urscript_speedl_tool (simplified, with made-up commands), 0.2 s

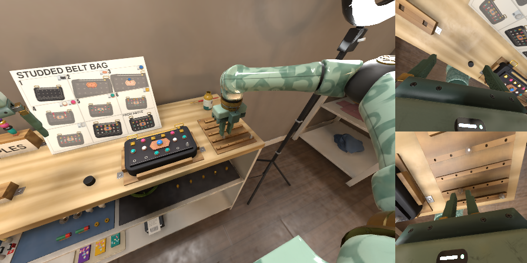R 110 389 402, 0 100 0, 93 0 36, 22. L -455 261 227, 0 100 0, 74 0 67, 110. Base. Camera 1282, 0 70 72, 100 0 0

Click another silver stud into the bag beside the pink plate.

right: speedl(in_tool([0.000, 0.000, 0.000, 0.00, 0.00, 0.00]), a=5)
right: rq_move(205)
left: speedl(in_tool([0.000, 0.000, 0.000, 0.00, 0.00, 0.00]), a=5)
left: rq_move(0)
set_base([0.000, 0.000, 0.00])
